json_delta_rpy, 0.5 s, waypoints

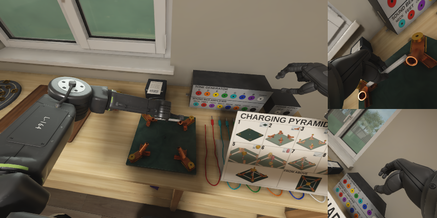R 511 -290 371, 58 27 -76, 69 32 64, 28, tips 13 19 105, 20 59 105, 5 60 105, -8 34 55, -18 33 50. L 585 56 49, 0 -1 -100, -100 -2 0, 8, tips 12 -29 104, 20 -49 105, 5 -49 105, -8 -36 48, -18 -34 44. Base. Head 8 48. Camera 132 9 630, 66 9 -74, 14 -99 0

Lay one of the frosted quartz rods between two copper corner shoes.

{"right": {"position": {"x": 0.0, "y": 0.1, "z": 0.0}, "rotation": {"roll": -0.1, "pitch": 0.0, "yaw": 0.0}, "thumb": {"thumb_x": 0.1, "thumb_y": 0.0, "thumb_z": 0.0}, "index": {"index_x": 0.0, "index_y": -0.5, "index_z": 0.0}, "ring": {"ring_x": 0.0, "ring_y": 0.0, "ring_z": -0.6}, "little": {"little_x": 0.1, "little_y": 0.1, "little_z": 0.0}}, "left": {"position": {"x": -1.1, "y": 1.0, "z": -11.7}, "grip": 0.00, "thumb": {"thumb_x": 0.4, "thumb_y": -7.1, "thumb_z": -2.0}, "index": {"index_x": -0.7, "index_y": 3.4, "index_z": -0.8}, "middle": {"middle_x": -0.2, "middle_y": 3.7, "middle_z": -1.7}, "ring": {"ring_x": -0.1, "ring_y": 0.7, "ring_z": -0.1}, "little": {"little_x": 0.3, "little_y": 0.0, "little_z": -0.1}}, "head": {"pan": 0.1, "tilt": 0.0}}
